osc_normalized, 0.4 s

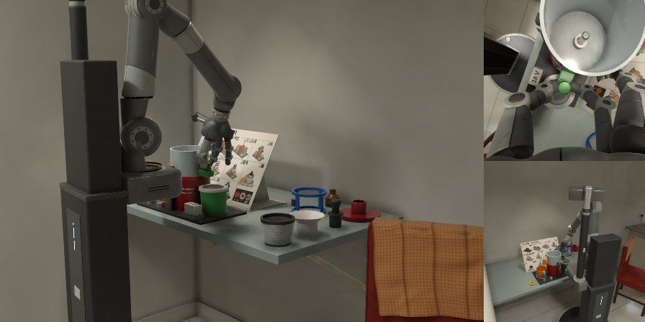R 364 115 925, -9 34 -94, 89 45 7, 16, tips 0 -21 174, 30 94 176, 0 18 177, -30 95 176. Base. Camera -757 -1759 1317, 55 82 -17, 83 -56 -1

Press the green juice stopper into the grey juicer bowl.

[0.005, -0.017, 0.029, 0.000, 0.000, 0.000, 1.00, 0.000, -0.126, 0.063, 0.000, 0.000, 0.000, 0.000, 0.184, 0.117, 0.000, 0.000, 0.000, 0.000, 0.000, 0.002]
